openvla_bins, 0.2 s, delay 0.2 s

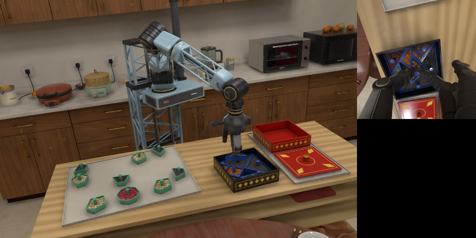R 247 133 1302, 8 89 45, -3 -45 89, 9, tips 0 -17 176, 30 95 176, 0 15 178, -30 107 171. Base. Camera 782, -9 -92 -39

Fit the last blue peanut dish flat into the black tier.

141 135 122 127 113 122 0 128 128 128 128 128 128 128 128 128 128 128 128 128 128 128
